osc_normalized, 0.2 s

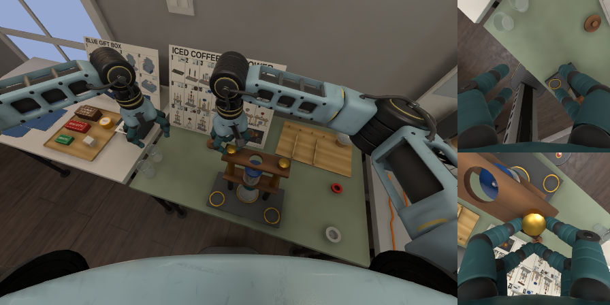R 420 -1 1065, -1 0 -100, -29 96 0, 22, tips 18 -19 130, 19 19 131, -19 5 125, -19 -5 125. L 464 240 1052, 0 0 -100, 50 -87 0, 62, tips 19 39 131, 19 -39 131, -19 -39 131, -19 39 131. Base. Head 0 58. Camera 124 1 1497, 53 0 -85, 0 -100 0

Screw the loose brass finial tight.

[0.004, -0.003, 0.006, -0.003, -0.010, -0.026, 0.87, 0.000, 0.000, 0.000, 0.000, 0.000, 0.000, 0.000, 0.000, 0.000, 0.000, 0.000, 0.000, -0.001, -0.002, 0.001, 0.000, 0.000, 0.000, -0.12, 0.000, 0.000, 0.000, 0.000, 0.000, 0.000, 0.000, 0.000, 0.000, 0.000, 0.000, 0.000, 0.000, 0.000, 0.000, 0.000, 0.000]
